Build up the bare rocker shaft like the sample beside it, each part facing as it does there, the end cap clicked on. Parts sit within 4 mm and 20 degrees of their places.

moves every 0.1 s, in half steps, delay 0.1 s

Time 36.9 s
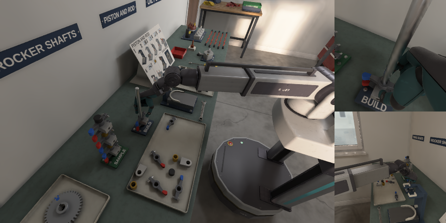C546 R473633373486593466407500538020t515519622i516576623m507533574r492529568l483531561e532589383

R532486511500514500500m499503508r499501504l500501503
R538490498500520500500m499501503r500501503l500501502
R543492483500526500500m500501503r500501503l500501502
R550496459500536500500r500501503l500501502
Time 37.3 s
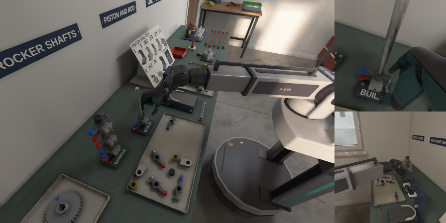C546 R481630373481593469413500550024t515518622i515578623m506536583r491531575l482531566e540587380

R557500437499546498500m500501502l500501505
R560504423501552497500m500501502r500500501
R559508414502554499500r500500501l500500502
R555512411500552500500l500500501
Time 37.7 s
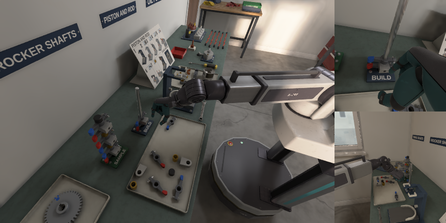C546 R493630358472593477436500577024t515518622i515578623m507536586r491531578l482532570e551587361

R552516408499552498500
R551520407499552498500
R548522405499550498500
R544526411501548497500
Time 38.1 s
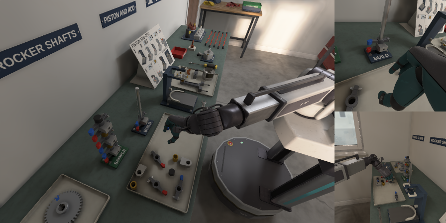C546 R505634338464593489471500596024t515518622i515578623m507537586r491531578l482532570e556590333

R539528420501542497500
R528526441499532498500
R518524465499520496500
R507516486499510496500
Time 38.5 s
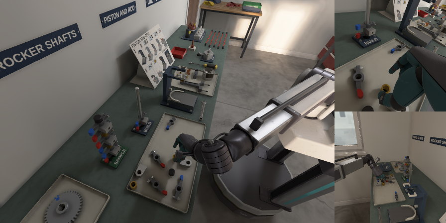C546 R512639323462593500499500600024t515518622i515578623m507537586r491531578l482532570e556594311

hold
hold
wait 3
R498502501
hold
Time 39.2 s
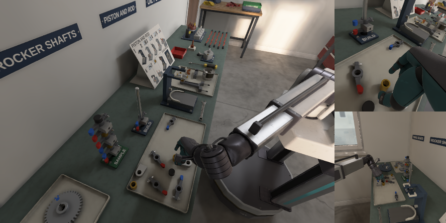C546 R513641322464593501502500600024t515518622i515578623m507537586r491531578l482532570e555596309

hold
hold
R499512509t500503500i500496500
R500526515t500506500i500492500
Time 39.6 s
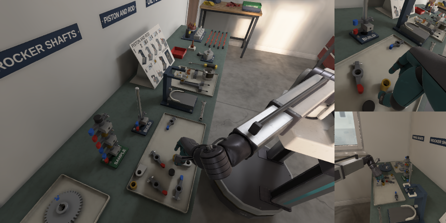C546 R513641322464593501502500600024t515518622i515578623m507537586r491531578l482532570e555596308

R500532517t500509500i500490500
R499530513t500510500i501490499
R499524509t500510500i501491499
R498518507t500508500i500498500
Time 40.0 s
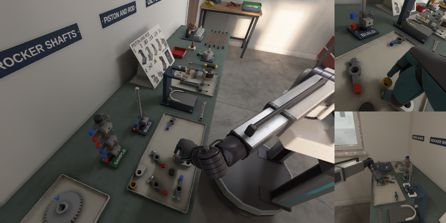C546 R513648325464593501502500600008t515528622i515566622m507537586r491531578l482532570e555601311

R500512504t500499500i500504501
R499508503t500502498i500498499m500499499r500499498l501500499
Rt500506497i501491498m500498496r500499496l501499496
Rt501513496i502487497l502499496
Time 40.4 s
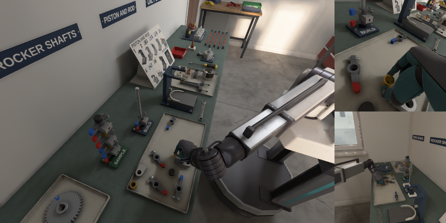C546 R513651325464593501502500600006t515530621i515566622m507536586r491531578l482532569e555604311

Ri502489498m500498496r500499496l502499496
Rm500498496r500499496l501500496
Ri501489498m500499496r500499496l501499496
Rm500499496r500499496l501499496
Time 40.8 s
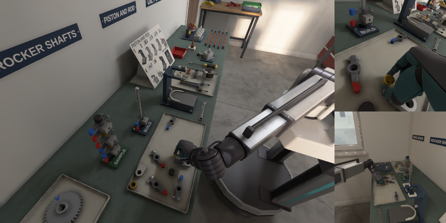C546 R513651325464593501502500600003t515532621i516565623m507534580r492530573l483531563e555604311

R499496503m500499496r500499496l501500496
R496478506m500499496r500499496
R492456512m500499496r500499496
R484432524m500499496r500499496l500500498
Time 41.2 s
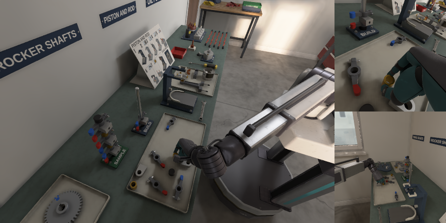C546 R512647326464593501502500600002t515532621i515565623m507533575r492529569l484531559e555602312

R472410537
R461398548m500500497r500500497
R455396554
R451398556
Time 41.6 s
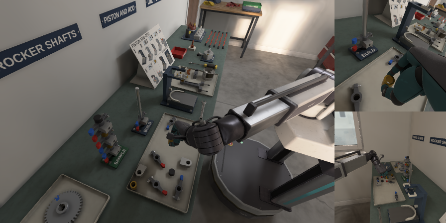C546 R506627334464593500502500600002t515532621i515565623m507532572r492528566l484530557e550586318

R446400560
R443406563
R440410565
R435414569
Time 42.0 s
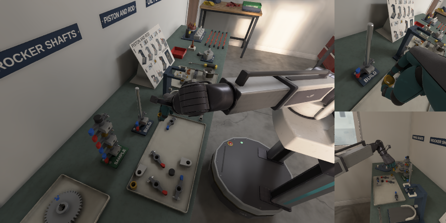C546 R494605347464593500502500600002t515532621i515565623m507532571r492528566l484530557e539567328

R433418570501498502500
R433428570
R434440567
R443462557
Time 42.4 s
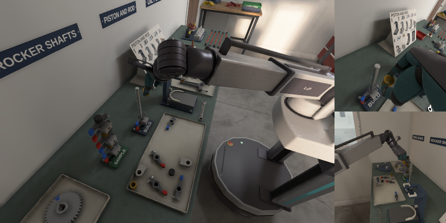C546 R480588363464593500501500600002t515532621i515565623m507532571r492528566l484530557e526552341

R457486543
R474510526
R488522513
R496518506
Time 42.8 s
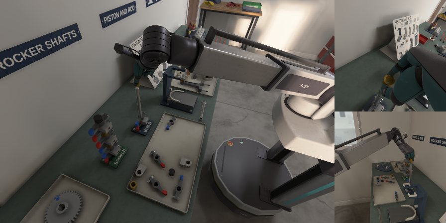C546 R471587370464593500501500600002t515532621i515565623m507532571r492528566l484530557e516548348

hold
hold
hold
R501498502500498500500
hold
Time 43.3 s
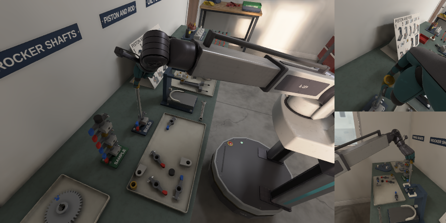C546 R471588371464593500501500600002t515532621i515565623m507532571r492528566l484530557e516550349

R500500500
R502502499
R502506499
R501510502
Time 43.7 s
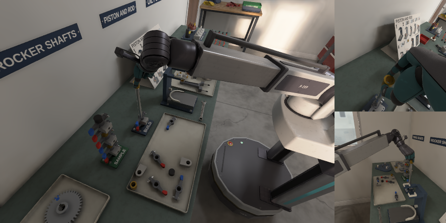C546 R471589370464593500500500600002t515532621i515565623m507532571r492528566l484530557e517550348

R499510503
R499510503
R501510502
R501510502
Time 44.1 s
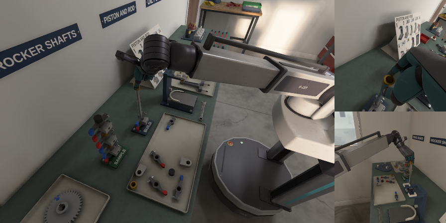C546 R471591370464593500500500600002t515532621i515565623m507532571r492528566l484530557e517552348

hold
hold
hold
R499522503
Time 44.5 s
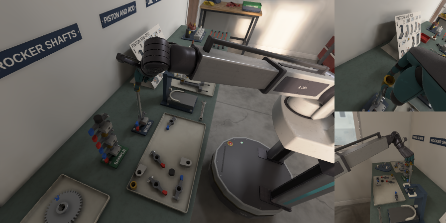C546 R471592370464593500500500600002t515532621i515565623m507532571r492528566l484530557e517554348

R499548503
R499572503
R501588502
R499596503
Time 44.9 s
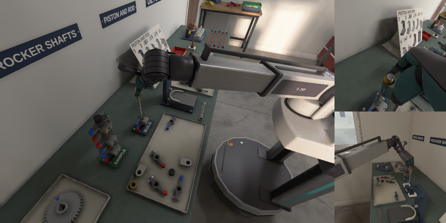C546 R471602370464593500500500600002t515532621i515565623m507532571r492528566l484530557e517562348

R499596503
R501588504
R501578502
R501554502
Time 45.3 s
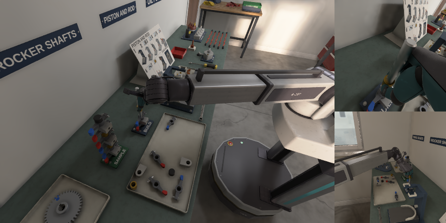C546 R471623370463593500500500600002t515532621i515565623m507532571r492528566l484530557e517581348

R501534502
R501516502
hold
hold
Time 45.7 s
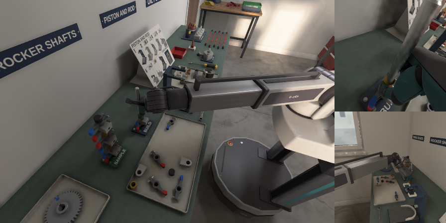C546 R471632370464593500500500600002t515532621i515565623m507532571r492528566l484530557e518588348

R499500503t501508498i501491499m500500499
R499502503t500503499i500497499r500500499
Rt500499500i500501500m500500501r500500501
Rm500500501r499500500
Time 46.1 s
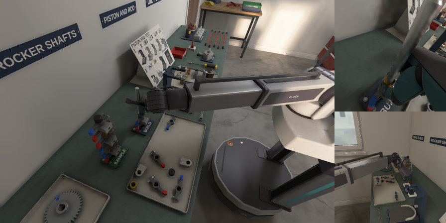C546 R471632370464593500500500600004t515530621i515566623m507532570r492528566l484530557e517588348

R499500503i500501500r500500499
R501496502t500499500i500501500r500500499
R503488503t500497500i500503500
R505482502500498500500t500491500i500508500m500501503r500500503l500500502
R512484504500492500500t500489500i500511500r500501505l499500508
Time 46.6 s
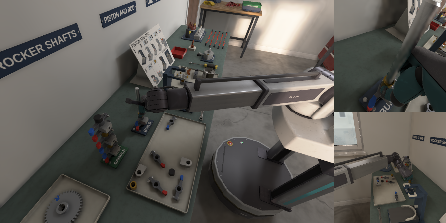C546 R471631370464593500500500600006t515529622i515568623m507532571r492528566l484530557e518587349

R523490504500486500500t500490500i500510500m500502510r500501505l499500507
R542498507500476500500t500494500i500505499m500501506r500501503l499502509
R558504511498464501500i500502500r500501503l500502507
R576510513498454501500m499501503r499501503
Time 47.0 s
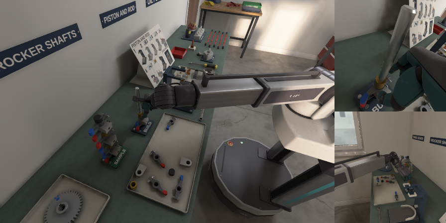C546 R477629370464593496489500599024t515517622i515579623m507534579r492529572l482531564e526586351

R585516514500450500500m499502504r499501503l500501503
R589524514500448500500m500501503r499501502l500501502
R585528514500448500500m500501503r500501502l500501502
R579530514500450500500m500501503
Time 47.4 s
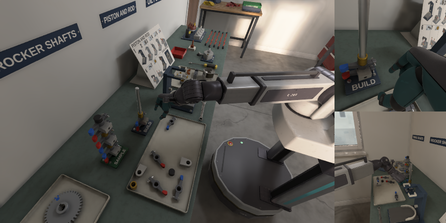C546 R495633372468593483453500588026t515516622i515580623m506535583r491530577l482532569e552589363

R570532513499456498500
R548534513499468498500m500501502
R526530511500480500500
R511518506500490500500m500500501
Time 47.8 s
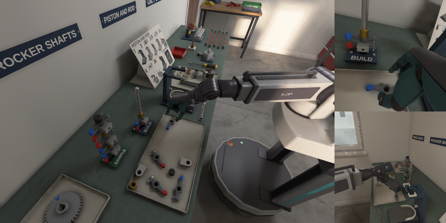C546 R510640374475593474427499568027t515516622i515580623m506536586r492531578l481533570e571595374

hold
R499502503
hold
hold
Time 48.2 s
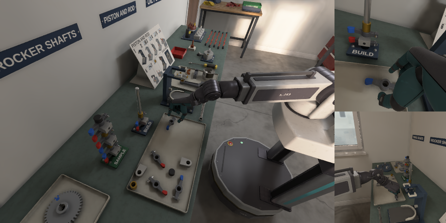C546 R512642375476593473424499565027t515516622i515580623m506537587r492531578l481533570e572597375

hold
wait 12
R494514507i499504500
R489528511t500503501i499501500
R489532511t500507501i500497500
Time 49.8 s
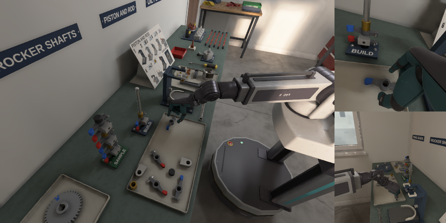C546 R511645376476593473424499565028t515516622i515581623m506536587r492531578l481533570e572598376

R490528508499498498500t500510500i500492500
R494524507t500508500i500492500
R496518506t500507500i500493500
R499512503t500507500i500493500
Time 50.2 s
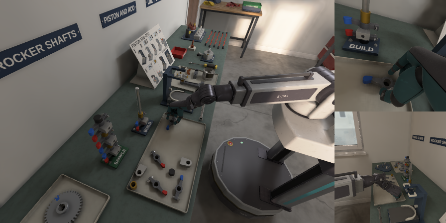C546 R509651377477593473424500564014t515526622i515573623m506536587r492531578l481533570e570603377

R499506503t500498499i500492499
R499502503t500501499i500496500
Rt501506498i501493499m500499499r500500498l501499499
Rt501513497i501491499m500498496r500499496l501499497
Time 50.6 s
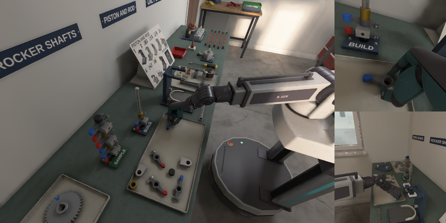C546 R509652377477593473424500565010t515527622i515567623m506536587r492531578l481533570e569604377

Rt501514496i501489498m500498496r500499496l502499496
Ri502489498m500498496r500499496l502500496
Ri502487497m500498496r500499496l502500496
R499498503m500498496r500499496l501499496
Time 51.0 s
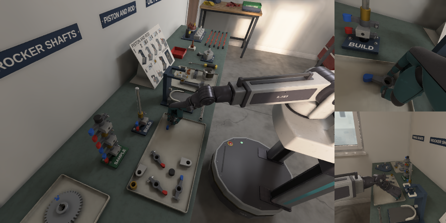C546 R509652377477593473424500565006t515529622i515567623m506534582r492530574l483532565e569604377

R499482503m500499496r500499496l501499496
R497462503m500499496r500499496l501499496
R491436504498498501500m500499496r500499496l501500497
R483412505498496501500m500499496r500499496l500500497
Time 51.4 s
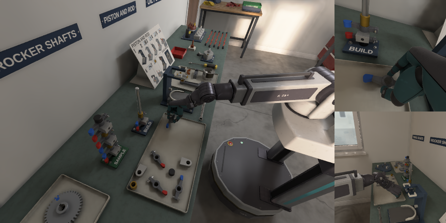C546 R509646377477593473423500564006t515529622i515567623m507532577r492529569l484530560e569601377

R476398505500496500500i502488498m500499496r500500496
R470394506500494500500
R465392503500494500500m500500497r500500497l500501499
R460392501500494500500
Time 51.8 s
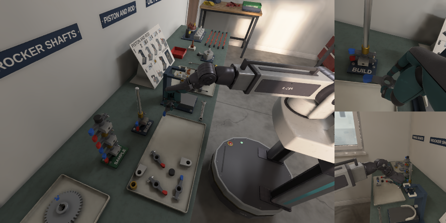C546 R503624378478593472421500561005t515529622i516567623m507531573r492528566l483530557e564584379

R454394499499494503500
R447398497499492503500t502512497m500501498r500501498
R439404494500492500500
R431412489500492500500
